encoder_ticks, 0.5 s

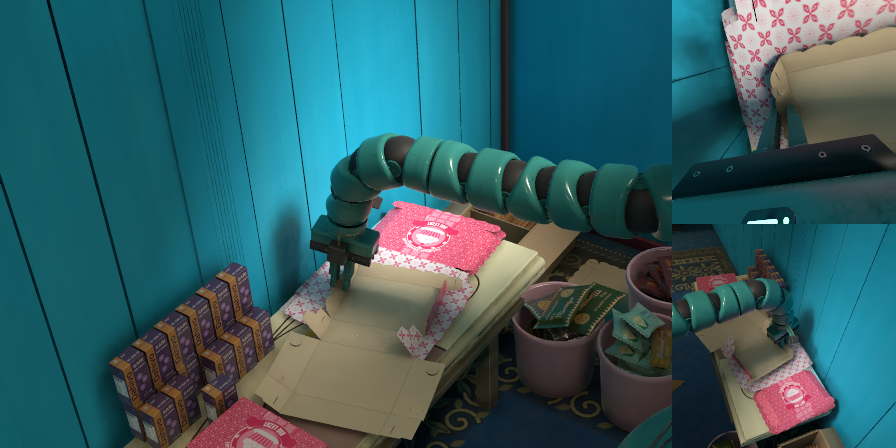R joints -41 27 16 3 7 -27 82, 793 30 27, 17 5 -98, -94 -28 -17, 11. Torso joints 129. Camera -227 1183 1296, 53 -60 -60, -79 -61 -9
1583,2352,2233,2079,2126,1736,2986,11,129

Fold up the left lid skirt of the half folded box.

1389,2293,2370,2126,2324,1731,2986,9,127
